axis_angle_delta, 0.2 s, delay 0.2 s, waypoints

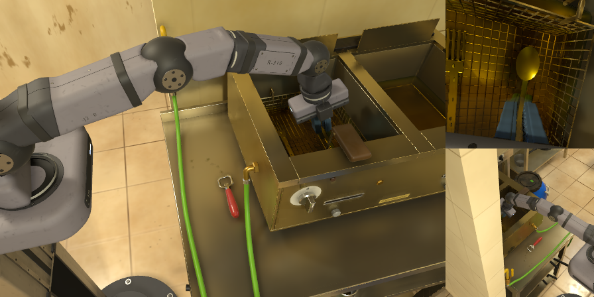R 729 97 121, 31 1 -95, 95 0 31, 9. Camera 337 -435 774, 14 64 -75, 97 -23 -2

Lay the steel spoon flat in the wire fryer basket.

position: 0.1 0.0 -1.3; rotation: 0.45 -0.87 0.18 0.1; gripper: 0.0
